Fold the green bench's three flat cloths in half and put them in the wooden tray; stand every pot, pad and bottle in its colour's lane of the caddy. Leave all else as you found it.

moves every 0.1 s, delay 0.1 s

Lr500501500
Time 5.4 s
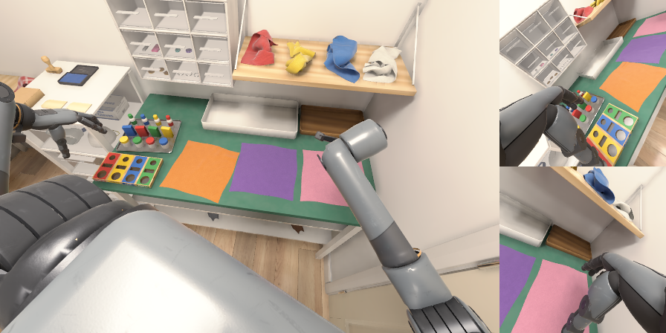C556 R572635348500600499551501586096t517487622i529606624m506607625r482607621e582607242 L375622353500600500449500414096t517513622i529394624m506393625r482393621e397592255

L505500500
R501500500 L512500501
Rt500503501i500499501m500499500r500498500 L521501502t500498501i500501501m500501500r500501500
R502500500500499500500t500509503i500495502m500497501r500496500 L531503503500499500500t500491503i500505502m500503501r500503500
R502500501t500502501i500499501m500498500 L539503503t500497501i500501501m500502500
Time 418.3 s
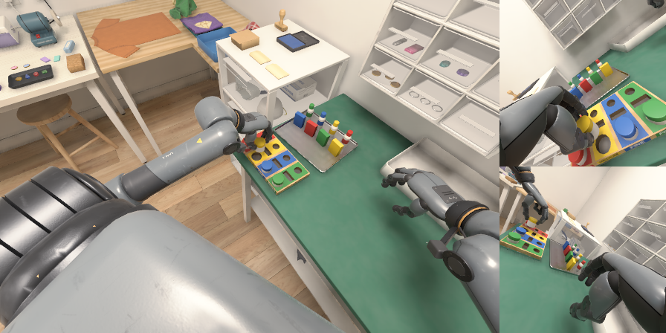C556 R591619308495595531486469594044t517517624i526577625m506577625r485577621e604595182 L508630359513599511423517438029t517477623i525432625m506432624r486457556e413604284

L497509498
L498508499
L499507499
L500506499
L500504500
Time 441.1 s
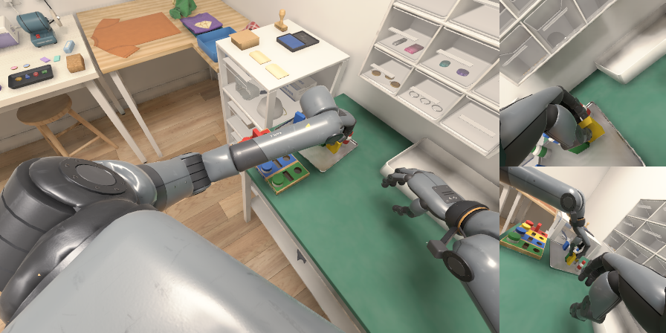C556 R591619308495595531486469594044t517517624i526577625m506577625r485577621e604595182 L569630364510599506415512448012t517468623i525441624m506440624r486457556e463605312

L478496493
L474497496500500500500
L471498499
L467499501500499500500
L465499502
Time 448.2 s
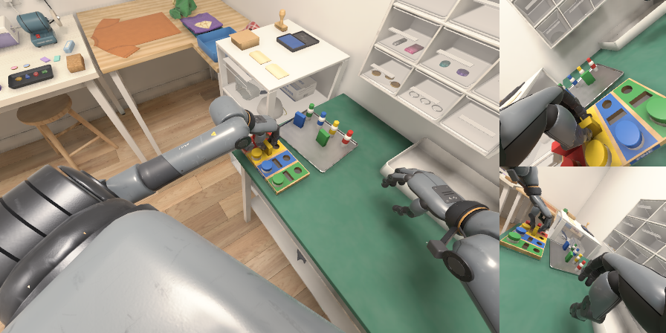C556 R591619308495595531486469594044t517517624i526577625m506577625r485577621e604595183 L515636364511599507417513446012t517469624i525441624m506440624r486457556e420605294

Lt500501500i500498500m500498500
Lt500502500i500498500m500498500
Lt500502500i500497500m500497500
Lt500504500i500496500m500496500
Lt500502500i500496500m500496500r500502504
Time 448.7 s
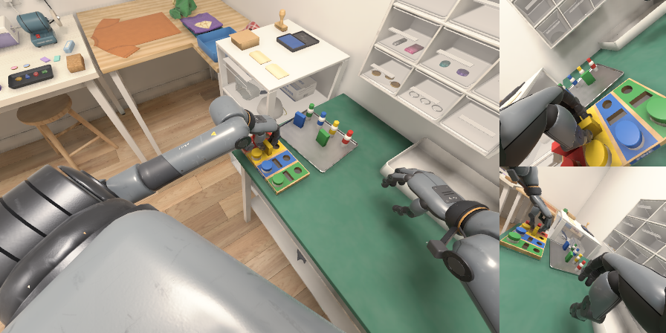C556 R591619308495595531486469594044t517517624i526577625m506577625r485577621e604595182 L515636364511599507417513446020t516472624i525436625m506436625r486457556e420605294

Li500497500m500497500r500501505
Li500498500r500501505
L500499500r500501505
L500497500r500501505
L500495500r500501504
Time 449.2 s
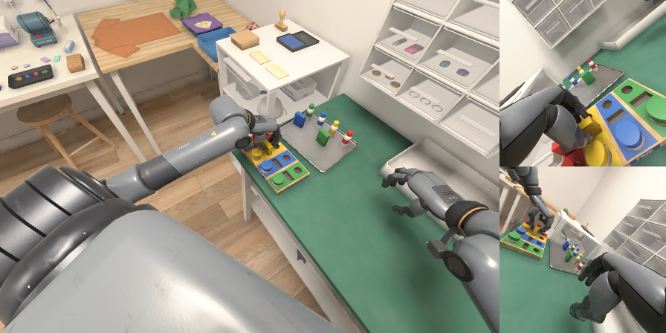C556 R591619308495595531486469594044t517517624i526577625m506577625r485577621e604595182 L515635364511599507417513446024t516474624i525433625m506433625r487459564e420604294

L500493500
L500491500
L500490500
L500491500499500500500
L501493501
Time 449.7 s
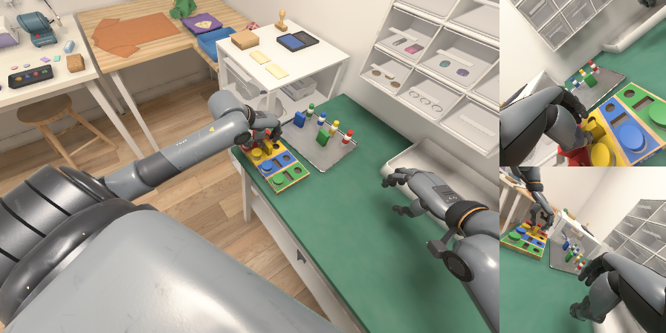C556 R591619308495595531486469594044t517517624i526577625m506577625r485577621e604595183 L515631364511599507417513446024t516474624i525433625m506433625r487460566e419603295

L501496501
hold
L500499500
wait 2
L504498502i500499500m500499500
L508497506500499500500t500501500
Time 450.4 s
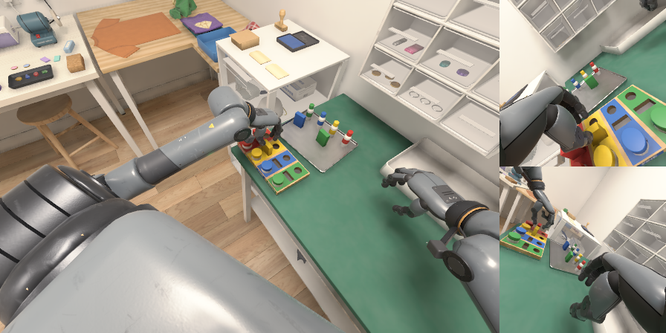C556 R591619308495595531486469594044t517517624i526577625m506577625r485577621e604595183 L516629364511599507417513446024t516474624i525433625m506433625r487460566e420603297

L513497511500498500500m500499500
L517497515500497500500
L520498520500495500500
L521499524500494500500
L523500528501494500500
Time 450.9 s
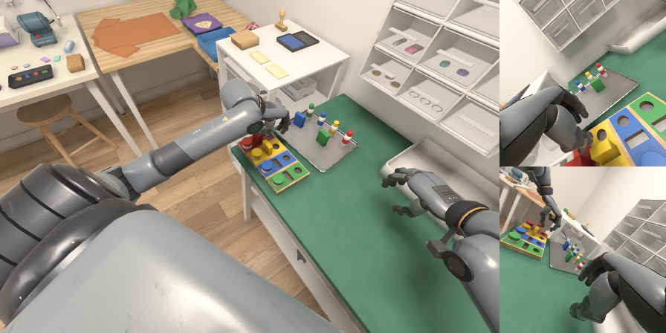C556 R591619308495595531486469594044t517517624i526577625m506577625r485577621e604595183 L524628372510599507420513441026t516474624i525432625m506432625r487460566e431604305

L524500531501493500500
L525499533500492500500
L524499532500493500500
L522500528501495500500
L520500525501496500500
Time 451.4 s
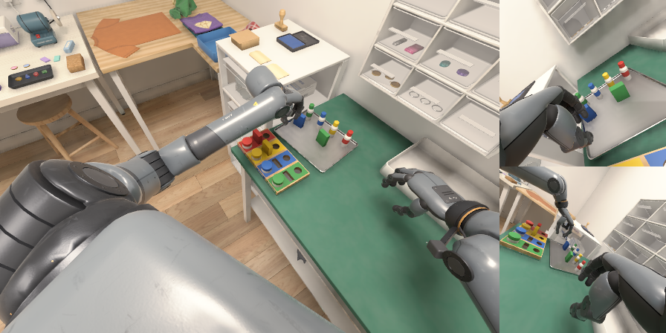C556 R591619308495595531486469594044t517517624i526577625m506577625r485577621e604595182 L537628390509599508428512431026t516474624i525432625m506432625r487460566e448602315

L517501520
L515503515
L513507512
L511509510
L508509506
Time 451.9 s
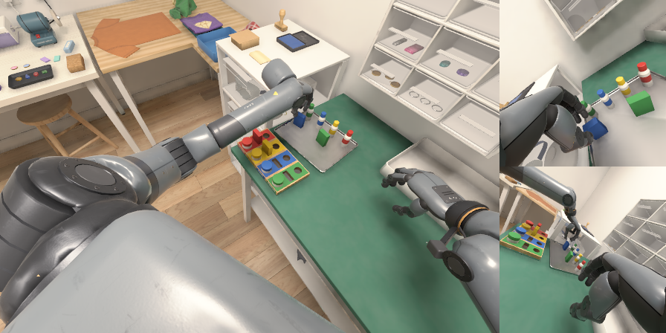C556 R591619308495595531486469594044t517517624i526577625m506577625r485577621e604595182 L546630399509599509430512429026t516474624i525432625m506432625r487460566e459598319

L504508503
L501508501
L500508501
L500508500
L500509500
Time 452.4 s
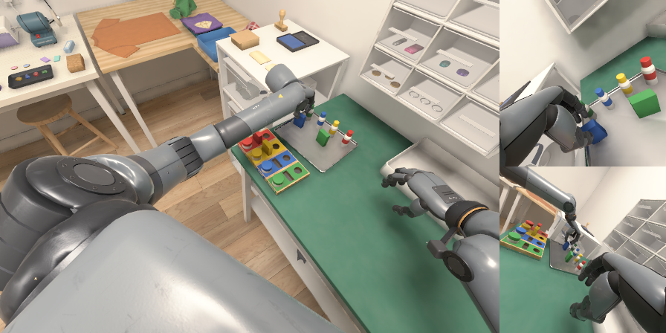C556 R591619308495595531486469594044t517517624i526577625m506577625r485577621e604595183 L547635401509599509430513429026t516474624i525432625m506432625r487460566e461599319

L501507500
L500505500
hold
hold
hold
